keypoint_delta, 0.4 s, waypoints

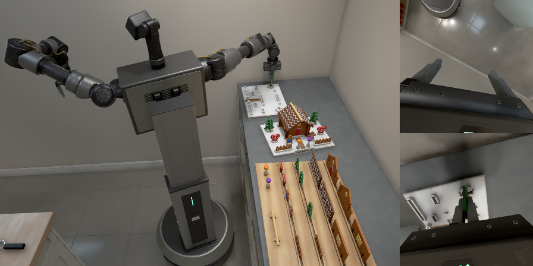R 378 1102 1709, 0 100 0, 100 0 2, 7. L -794 856 1356, 0 100 0, -95 0 -30, 110. Base. Camera 1189, -7 67 74, 100 10 0

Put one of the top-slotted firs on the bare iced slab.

R501511501504499499495499499 L500500500 B500500500
